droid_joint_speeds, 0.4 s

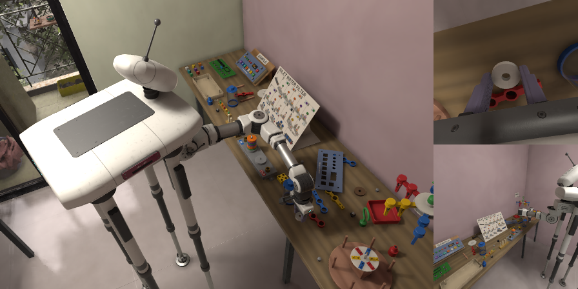R joints 12 87 98 99 95 83 86, 488 -456 58, 1 -1 -100, 31 95 -1, 41. Torso joints 673. Base. Camera -228 -920 1334, 41 58 -70, 76 -65 -10

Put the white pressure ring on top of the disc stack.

[-0.21, 0.31, -0.35, 0.20, -0.37, 0.28, 0.02, 0.71, 0.000, 0.000, 0.000, 0.000]
